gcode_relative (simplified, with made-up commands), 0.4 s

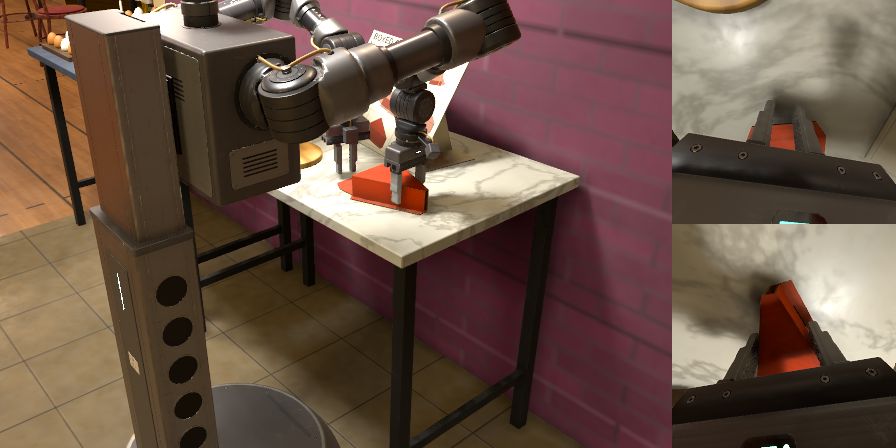R 459 -113 827, -1 2 -100, -100 -6 1, 61. L 452 104 821, 0 -1 -100, 96 -29 0, 25. Base. Camera -537 -1165 1497, 53 71 -46, 79 -61 -2

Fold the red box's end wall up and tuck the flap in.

T1 G91 G1 X0.5 Y0.0 Z0.0 A0.1 B0.0 C-0.2 S56.4
T2 G91 G1 X-0.1 Y0.5 Z-7.7
